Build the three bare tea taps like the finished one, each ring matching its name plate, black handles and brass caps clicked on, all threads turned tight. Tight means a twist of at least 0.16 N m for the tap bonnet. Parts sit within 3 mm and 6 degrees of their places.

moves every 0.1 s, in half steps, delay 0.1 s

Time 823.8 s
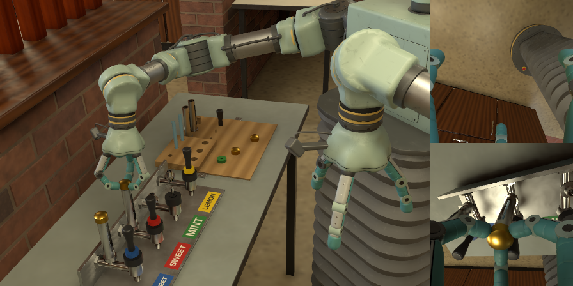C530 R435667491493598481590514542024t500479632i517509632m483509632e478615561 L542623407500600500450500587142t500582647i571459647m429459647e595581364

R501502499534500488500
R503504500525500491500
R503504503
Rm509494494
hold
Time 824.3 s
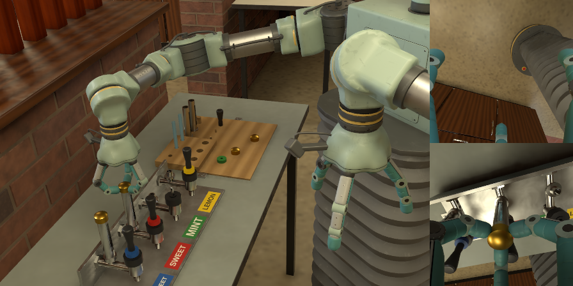C530 R435668490500600500590500543024t500479632i517508632m483509632e476610549 L542623407500600500450500587142t500582647i571459647m429459647e595581364

hold
hold
hold
R503500500t500509496i488494492m512492492
R503502500t500516490i479489483m520487483
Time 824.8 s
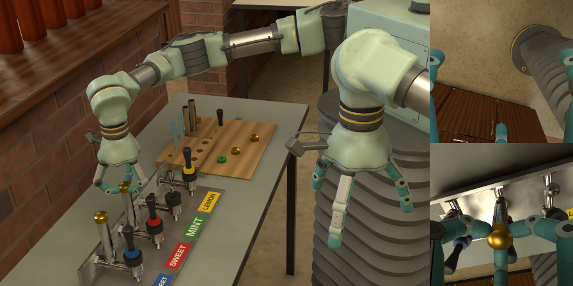C530 R435668491500600500590500543024t500479632i517508632m483509631e476610549 L542623407500600500450500587142t500582647i571459647m429459647e595581364

R503506503t500521486i474485475m526484475
R503514503t500521485m526484474
R503520503i474485475
R503528503
R503532503t500521486m527484475
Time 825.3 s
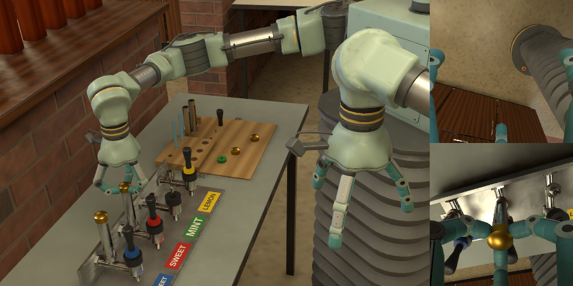C530 R435669490500600500590501543023t500479631i517509631m483509631e476611549 L542623407500600500450500587142t500582647i571459647m429459647e595581364

R503532503
R503532503
R503528503
R503520503
R503510503
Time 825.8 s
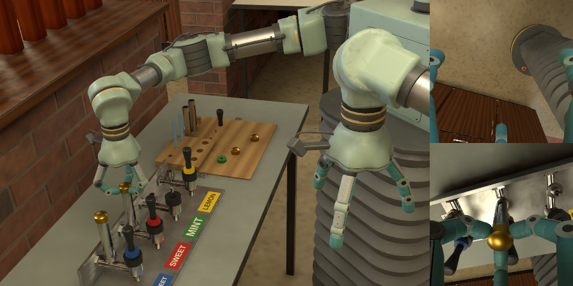C530 R435669490499600499590501543024t500479631i517509631m483509631e476611548 L542623407500600500450500587142t500582647i571459647m429459647e595581364

R503504503
R503498503
hold
R504498504
hold
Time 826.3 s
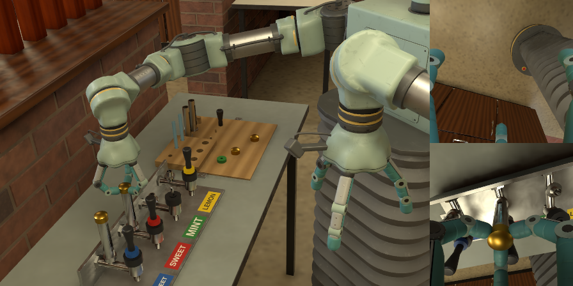C530 R435669490500600500590500543023t500479631i517509631m483509631e476610549 L541623407500600500450500587142t500582647i571459647m429459647e595581364

hold
hold
R501492501t500520486i474486476m526486476
R501488501t500516490i478488482m523488482
R501482501t500513492i482490486m519490486
R503482503t500511493i484491488m516491488
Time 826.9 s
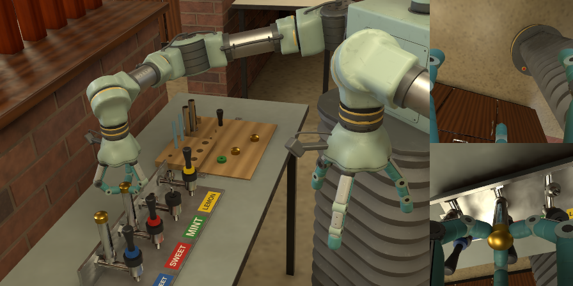C530 R435668491500600500590500543023t500479631i517509631m483509631e476610549 L542623407500600500450500587142t500582647i571459647m429459647e595581364

Rt500510494i486493490m515492490
Rt500509495i487493491m513493491
Rt500508496i488494492m512494492
Rm512494493
Rt500507496i489495493m511494493
R503498500i490495493
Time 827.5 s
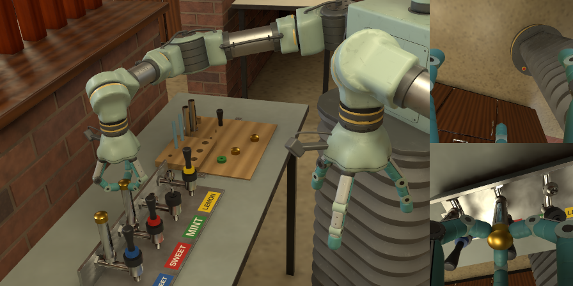C530 R435666491500600500590500543023t500479632i517509632m483509632e475609549 L542623407500600500450500587142t500582647i571459647m429459647e595581364

R503504500
R503512500i490495494m510495494
R503514503
R503512503
hold
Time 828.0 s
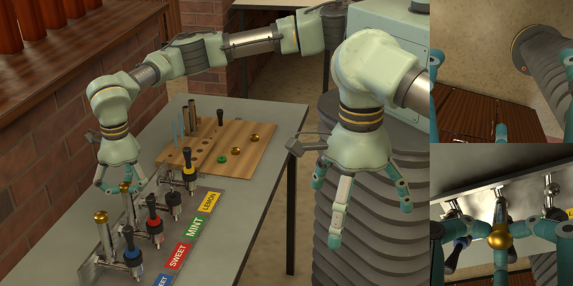C530 R435669491500600500590500543024t500479631i517509632m483509632e476610549 L542623407500600500450500587142t500582647i571459647m429459647e595581364

hold
R501500501t500505498i493496496m508496496
Rt500502500i497498499m503499499
R501498501t500499500i501500500m499500500
R501494501t500498500i502501500m498501500
R503478503t500496500i503502500m497501500
R506458505t500496500i503502500m497502500
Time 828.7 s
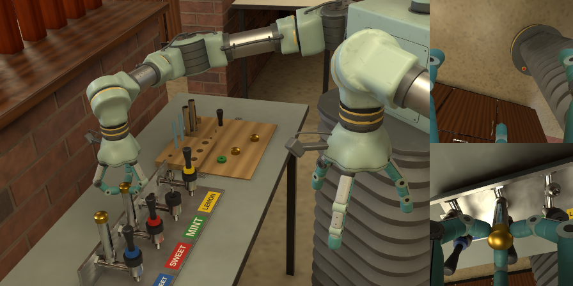C530 R435669491500600500590500543027t500477632i518510632m482510632e476610549 L542623407500600500450500587142t500582647i571459647m429459647e595581364

R519448526500498500500t500493500i507504500m493504500
R536452556500496500500t500496500m495504500
R553468586500494500500t500497501
R564482604500492500500
R570496613500492500500e533512622
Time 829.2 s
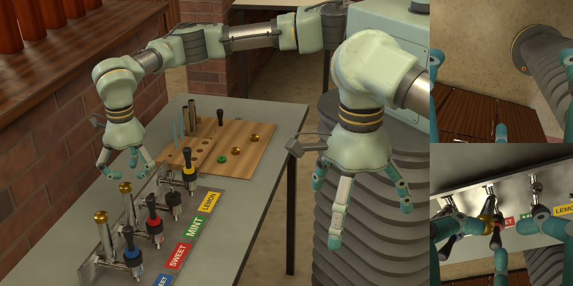C530 R439661498500600500590500545041t500471632i525514632m475514632e476606559 L542623407500600500450500587142t500582647i571459647m429459647e595581364

R570504615499492499500
R571508614500492497500m499500501
R571508614501490499500
R573508613501490499500
R571510614500490500500
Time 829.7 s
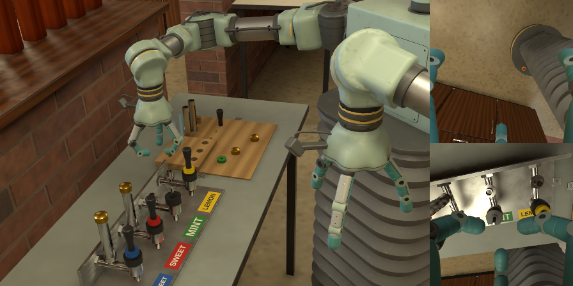C530 R453661522500600500587500550043t500470633i526514632m474514633e485607586 L542623407500600500450500587142t500582647i571459647m429459647e595581364

R570518613500492500500
R570528610500492500500
R565544603501492499500
R562560597500492497500
R558572593501494499500
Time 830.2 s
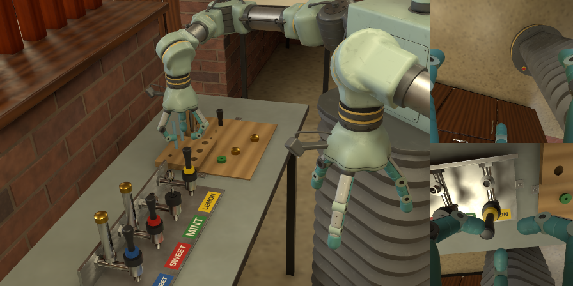C530 R467666546499600500583501556043t500470633i526514632m474514633e501604609 L542623407500600500450500587142t500582647i571459647m429459647e595581364

R558578590500494500500
R555580588500494500500
R558582587500492500500
R555582588500494500500
R555580588500494500500
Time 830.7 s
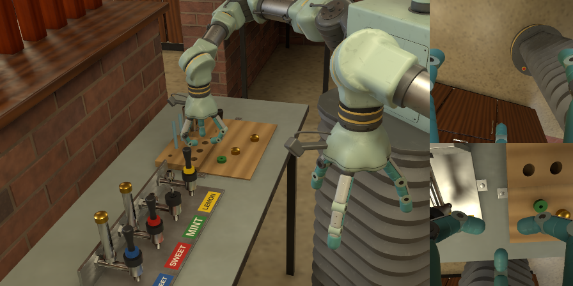C530 R479683566500600500580500560043t500470633i526514632m474514633e515599621 L542623407500600500450500587142t500582647i571459647m429459647e595581364

R550574581500494500500
R544568569500494500500
R532558547
R521548528
R510530510
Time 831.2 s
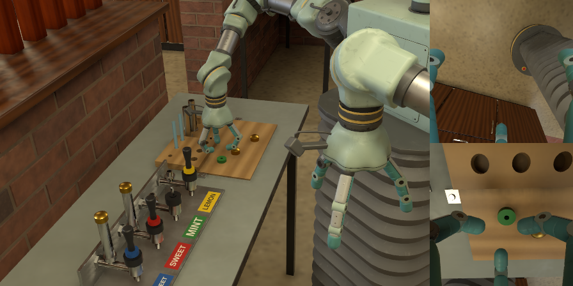C530 R488700582500600500577500563043t500470633i526514632m474514633e521595625 L542623407500600500450500587142t500582647i571459647m429459647e595581364

hold
hold
hold
hold
hold
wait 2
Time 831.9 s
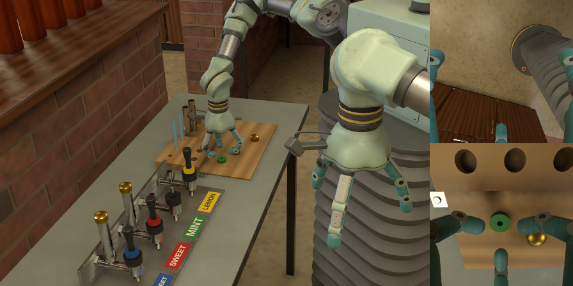C530 R489704584500600500577500563043t500470633i526514632m474514633e520597625 L542623407500600500450500587142t500582647i571459647m429459647e595581364

hold
R500510497t500501500i499500501m501500500
R500524497
R501538496
R501542499
R501530499
R503514500
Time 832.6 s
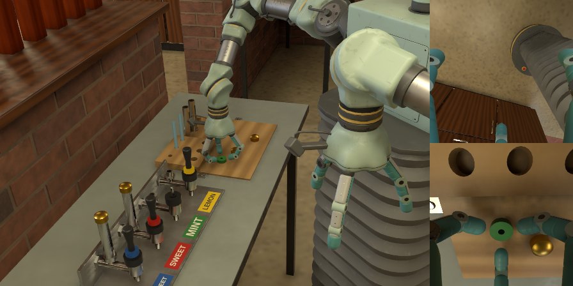C530 R489709583500600500577500563042t500471633i525514633m475514633e518600623 L542623407500600500450500587142t500582647i571459647m429459647e595581364

hold
hold
Rt500504500i496498500m504498500
Rt500505500i495497500m505497500
Rt500505500
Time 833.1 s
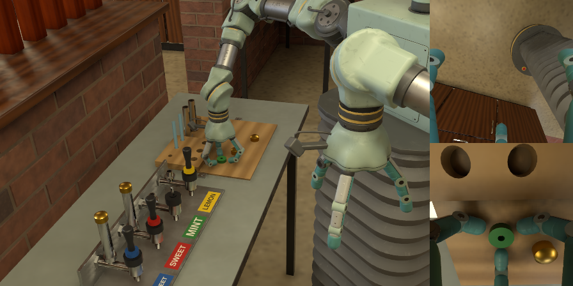C530 R489711583500600500577500563040t500472633i524514633m475514633e517601623 L542623407500600500450500587142t500582647i571459647m429459647e595581364

Rt500504500i495497500m505497500
Rt500503500i495497500m505497500
Rt500503500i495497500m505497500
Rt500503500i495497500m505497500
Rt500500499i497499498m502499498
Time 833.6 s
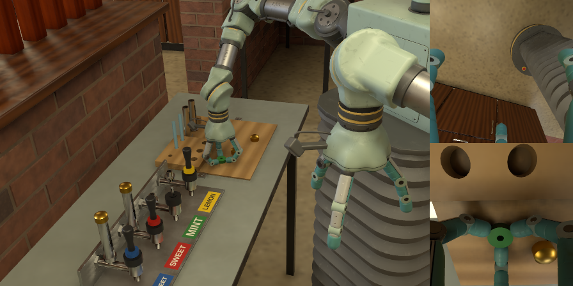C530 R489711583500600500577500563026t500478633i517510633m482510633e517601623 L542623407500600500450500587142t500582647i571459647m429459647e595581364

Rt500502497i495498496m505497496
hold
R501496499i496498497m504498497
R501478496t500502499
R498458487
R489434471
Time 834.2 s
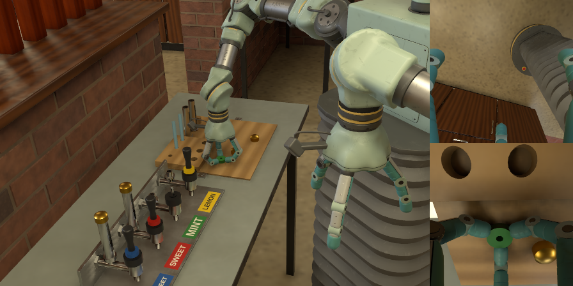C530 R489711583500600500577500563024t500478632i516509632m483509632e517601623 L541623407500600500450500587142t500582647i571459647m429459647e595581364

R482418452
R473406436
R471398429
R469394422
R469392422
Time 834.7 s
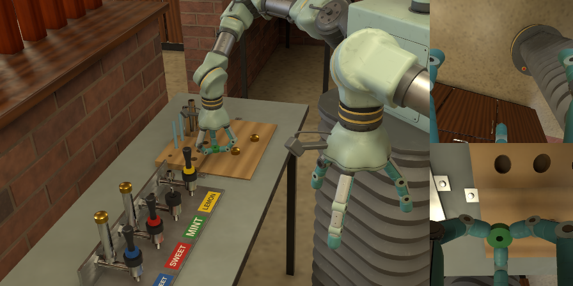C530 R484694573500600500577500563024t500478632i516509632m483509632e518598623 L542623407500600500450500587142t500582647i571459647m429459647e595581364

R469392422
R469394422
R468398417
R465410412e429520444
R458436399
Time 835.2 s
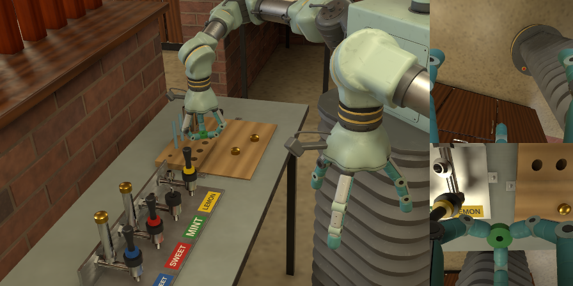C530 R477672557500600500577500563024t500478632i516509632m483509632e510601618 L542623407500600500450500587142t500582647i571459647m429459647e595581364

R452464388
R448488380i497497498
R450502378
R451522383
R456540389
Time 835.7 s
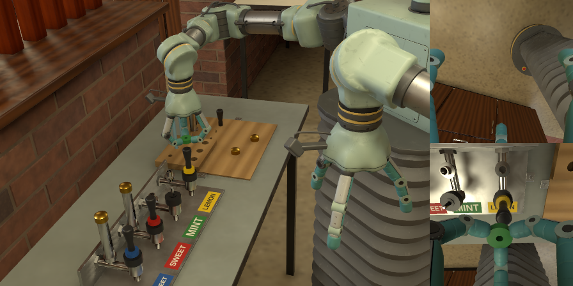C530 R467665533501600500577499563025t500478632i517509632m483509632e492607599 L541623407500600500450500587142t500582647i571459647m429459647e595581364

R460554402
R468558417
R479554444
R488548469
R497530489
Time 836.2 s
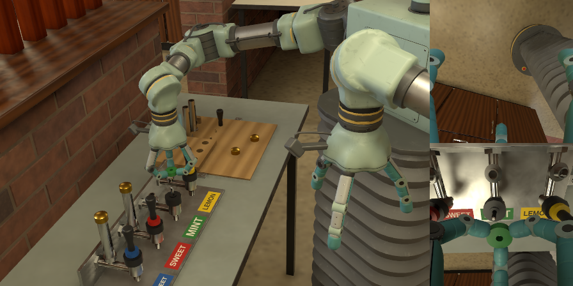C530 R459675513501600501577499563025t500478632i517508632m483509632e483615579 L542623407500600500450500587142t500582647i571459647m429459647e595581364

R501514499
hold
hold
hold
R504498501
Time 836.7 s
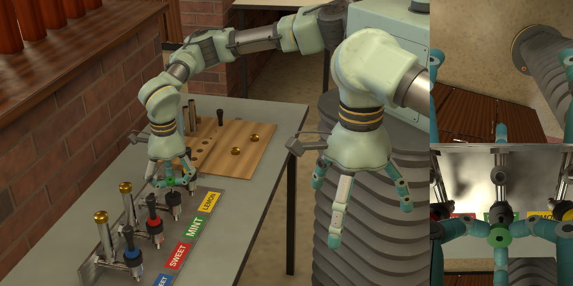C530 R458679511500600500577500563025t500478632i517508632m483509632e483618577 L542623407500600500450500587142t500582647i571459647m429459647e595581364

R504500504
R504510504
R503518503
R503520500m503497499
R503518500
R503524500
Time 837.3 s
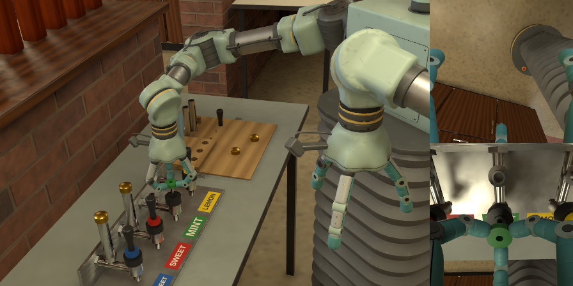C530 R459682512500600500577500563025t500478632i517508632m483509632e483619578 L542623407500600500450500587142t500582647i571459647m429459647e595581364

R503534500
R503532500
R501522501
hold
R501502501
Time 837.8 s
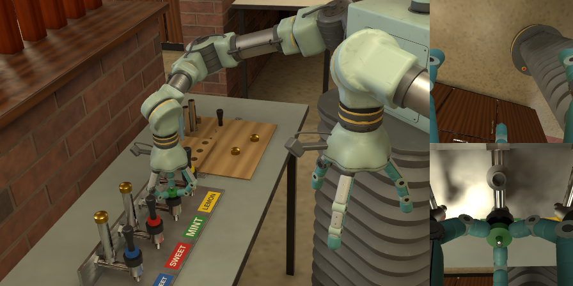C530 R459688512501600500577499563025t500477632i517508632m483509633e484622577 L542623407500600500450500587142t500582647i571459647m429459647e595581364

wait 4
R501500501
hold
hold
R503498503t500501500i498499499m502499499
R501496501t500500501i500500501m500500501
Rt500498500i501501500m499501500
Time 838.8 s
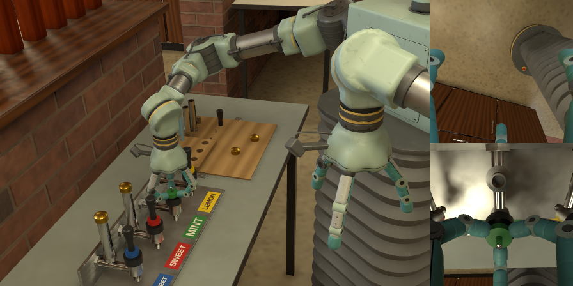C530 R458689512500600500577500563025t500477632i517508632m483509632e484622577 L542623407500600500450500587142t500582647i571459647m429459647e595581364

R503492500t500497500i503501500m497501500
R503482500t500496499i504502499m496502499
R503468500t500493500i508505500m492505500
R501458501t500496500m494505500
R501458501
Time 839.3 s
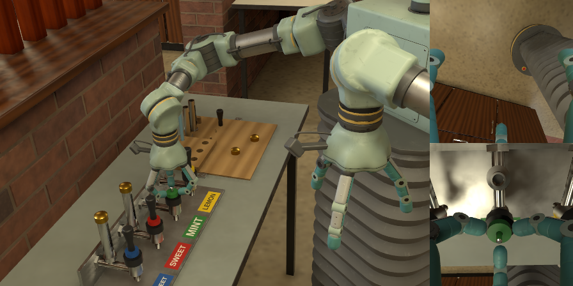C530 R458686512500600500577500563037t500471632i522512632m477512633e484621577 L542623407500600500450500587142t500582647i571459647m429459647e595581364

R503470500i502502500
R503484500
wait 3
Rt500500501
Rt500494506i505503506m495503506
Rt500478514i519511514m481511514
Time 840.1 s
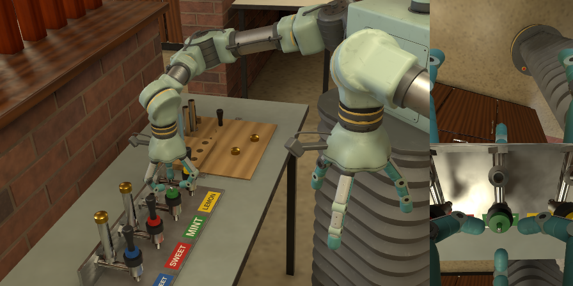C530 R458681512500600500577500563043t500470632i526515632m474515633e483618578 L542623407500600500450500587142t500582647i571459647m429459647e595581364

Rt500463515i531518515m469518515
Rt500459509i536521509m464521509
Rt500468501i527516502m473516502
Rt500482498i517510498m483510498
hold
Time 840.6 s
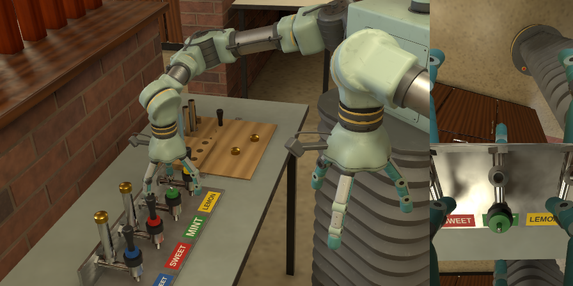C530 R458681512500600500577500563131t500426648i563536648m437536649e483619578 L542623407500600500450500587142t500582647i571459647m429459647e595581364

hold
hold
hold
R502484510t500505500i496498500m503498500
R502468524499498501500t500513500i489494500m510494500
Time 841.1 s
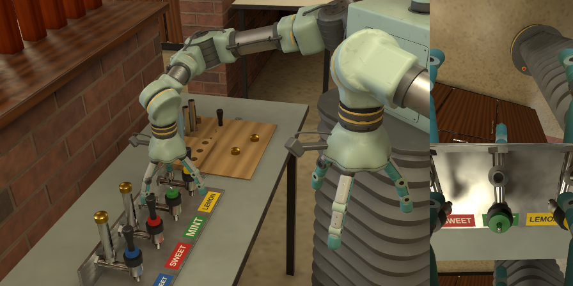C530 R458681512500600500577500563142t500418647i570540647m430540647e483619578 L542623407500600500450500587142t500582647i571459647m429459647e595581364

R501452548499496501500
R499442571t500510500i490495500m509495500
R498436589500494500500t500506500i491495500m509495500
R497432599t500505500i490494500m509495500
R497432605501494499500t500505500i490494500m509495500
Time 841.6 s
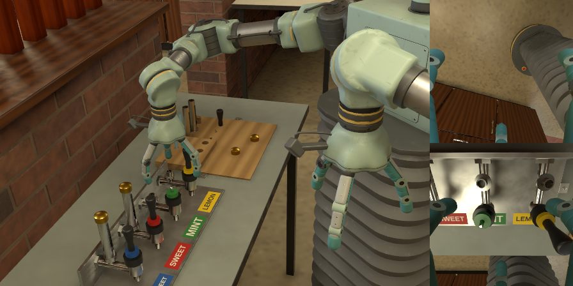C530 R458673522500600500576501565117t500433647i557533647m442533647e486612587 L542623407500600500450500587142t500582647i571459647m429459647e595581364

R497436608500494500500t500506500i490494500m509495500
R498456613500494500500t500507500i490494500m509495500
R496482618500494500500t500508500i490494500m509495500
R496506620500492500500t500508500i490494500m510495500
R496518623t500508500i490494500m510494500
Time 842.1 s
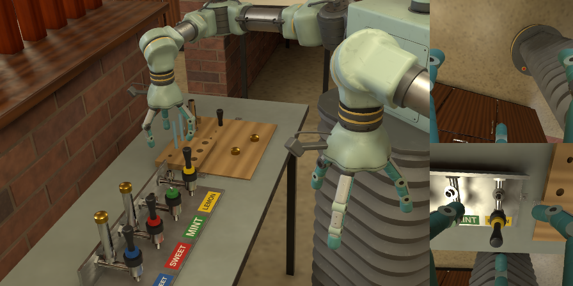C530 R456662545500600499573501568089t500443647i542524647m455526647e496604604 L542623407500600500450500587142t500582647i571459647m429459647e595581364

R496526623503492500500t500508500i489494500m510494500
R496526623503494500500t500508500i489494500m511494500
R498528622501492501500t500511500i489494500m511494500
R498530619500494500500t500512500i489494500m511493500
R498532619500494500500t500512500i490494500m512493500
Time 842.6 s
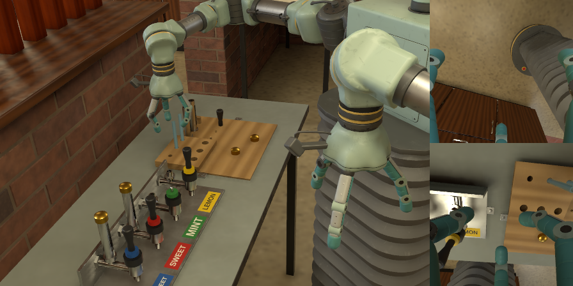C530 R454667572500600500569500572058t500455647i527516647m470518647e509600616 L542623407500600500450500587142t500582647i571459647m429459647e595581364

R496532618500494500500t500513499i495497499m506497499
R497530610501494501500t500513499i496498499m506497499
R497528596501494501500t500513500
R500530566t500501499i495497498m505497498
R501530537t500501500i500499500m501499500
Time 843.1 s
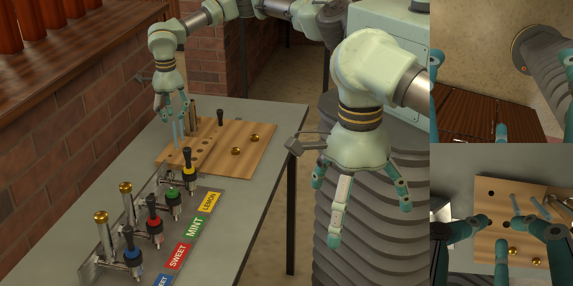C530 R453675596500600500566500575030t500475646i518511646m481511646e516597622 L542623407500600500450500587142t500582647i571459647m429459647e595581364

R503524514t500502500i499499500m501499500
Rt500507499i496498499m504497499
Rt500504501i501501501m500500501
Rt500502499i497499499m503498499
Rt500499501i503502501m498502501
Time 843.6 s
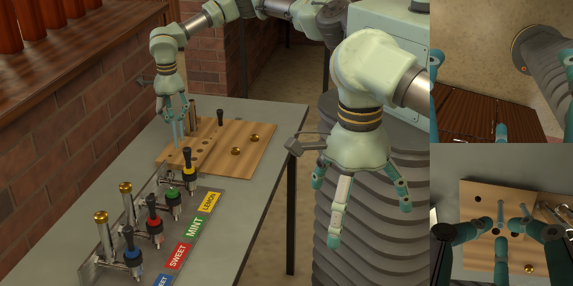C530 R453679601500600500565500576021t500480646i515509646m484509646e516598622 L541623407500600500450500587142t500582647i571459647m429459647e595581364

hold
Ri503501501
R503496497
R503494497m499500500
hold
hold
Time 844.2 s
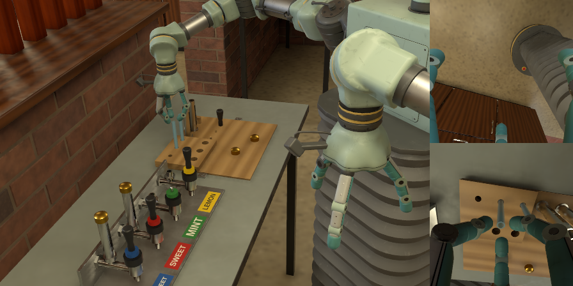C530 R453679601500600500565500576025t500479647i518510646m483510646e516598622 L541623407500600500450500587142t500582647i571459647m429459647e595581364

hold
R504508498
R504522498
R504546498
R503564500
R504576498
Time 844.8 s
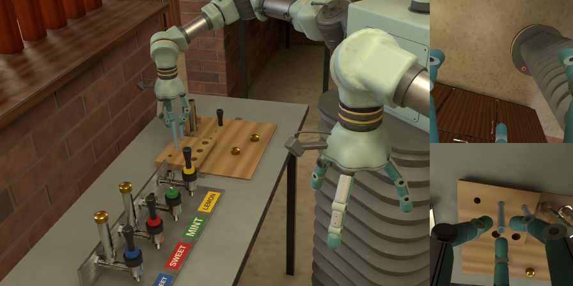C530 R453684601500600500565500576025t500479647i518510646m482510646e516598622 L542623407500600500450500587142t500582647i571459647m429459647e595581364

R504578498
R504562498
R503544500
R503520500
hold
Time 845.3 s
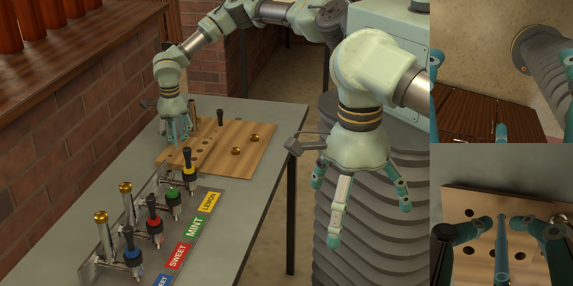C530 R453698601500600500565500576025t500479647i518510646m482510646e512603619 L541623407500600500450500587142t500582647i571459647m429459647e595581364

hold
hold
Rt500506500i496498500m504498500
hold
Rt500506500i496498500m504498500
Rt500506500i496498500m504497500
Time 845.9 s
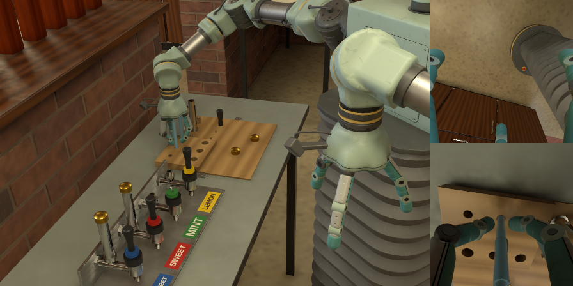C530 R453699601500600500565500576019t500483647i516509647m484509647e511604618 L542623407500600500450500587142t500582647i571459647m429459647e595581364

Rt500506500i496498500m504497500
Rt500506500i496498500m504497500
Rt500506500i495497500m504498500
Rt500503499i498498499m502499499
R503498500t500506497i493495496m507496496
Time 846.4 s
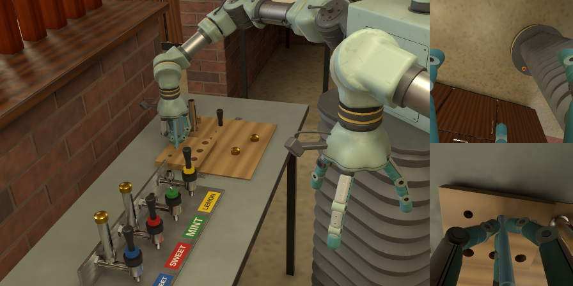C530 R453699601500600500565500576009t500490648i512507647m488506647e511604618 L542623407500600500450500587142t500582647i571459647m429459647e595581364

Rt500509494i488493492m512493493
R503488500t500510494i487492492m513493492
R503470500
R503442497
R503418494
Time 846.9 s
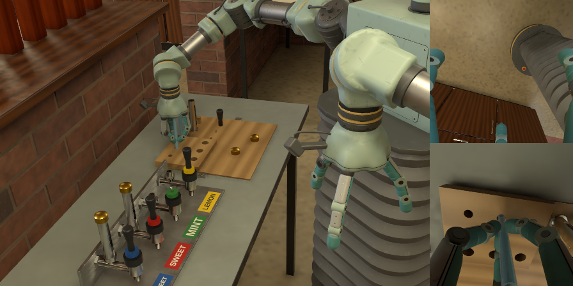C530 R453698601500600500565500576006t500491647i511507647m490506646e512603619 L541623407500600500450500587142t500582647i571459647m429459647e595581364

R499410472497500500500
R495420438496500502500
R490436405493500502500
R488446387492500503500
R488450384492500503500
